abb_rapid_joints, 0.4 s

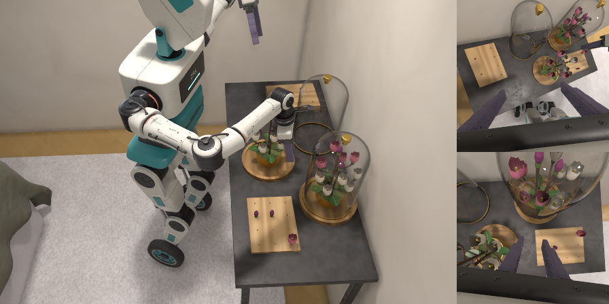R joints 95 20 -86 86 -96 89 -126, 540 -57 253, 21 4 -98, 19 -98 0, 42. L joints 117 91 -59 126 126 -108 63, 281 325 445, 33 -27 -90, 18 -92 34, 128. Torso joints 385. Base. Camera 677 -1008 1336, -24 61 -75, 93 36 -1
T_ROB_R: MoveAbsJ [94.6,20.5,-86.1,86.0,-96.0,88.8,-125.6], vmax, fine, tool0;
T_ROB_R: g_MoveTo 41.6;
T_ROB_L: MoveAbsJ [116.6,90.9,-59.3,126.0,126.3,-108.4,63.1], vmax, fine, tool0;
T_ROB_L: g_MoveTo 127.7;
Set_torso [384.9];
Set_base [0.0,0.0,0.0];

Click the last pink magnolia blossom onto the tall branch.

T_ROB_R: MoveAbsJ [88.8,31.0,-88.3,84.2,-99.3,82.1,-137.3], vmax, fine, tool0;
T_ROB_R: g_MoveTo 44.6;
T_ROB_L: MoveAbsJ [116.6,90.9,-59.3,126.1,126.3,-108.5,63.1], vmax, fine, tool0;
T_ROB_L: g_MoveTo 127.8;
